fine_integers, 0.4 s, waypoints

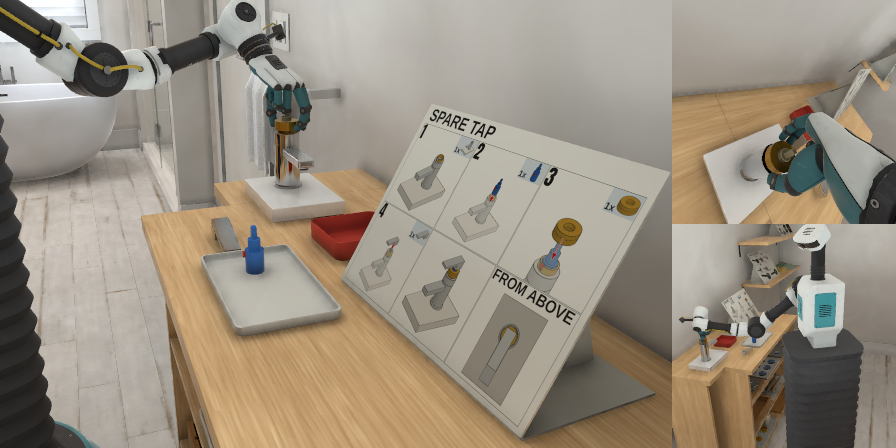R 581 -401 1015, 1 1 -100, 10 -100 -1, 53, tips 15 13 124, 23 81 125, 6 81 125, -10 40 66, -21 39 59. Base. Camera -375 -1354 1286, 71 61 -34, 65 -76 0
58147,-40070,101509,-31294,-1540,-161,5308,1533,1287,12444,2331,8108,12532,579,8081,12527,-969,3985,6553,-2144,3863,5917,0,0,0

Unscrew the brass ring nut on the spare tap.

58180,-40059,101577,-31235,3210,-15,4000,1535,1814,12444,2330,7485,12533,627,7422,12528,-971,3986,6560,-2110,3852,5884,-3,-9,3
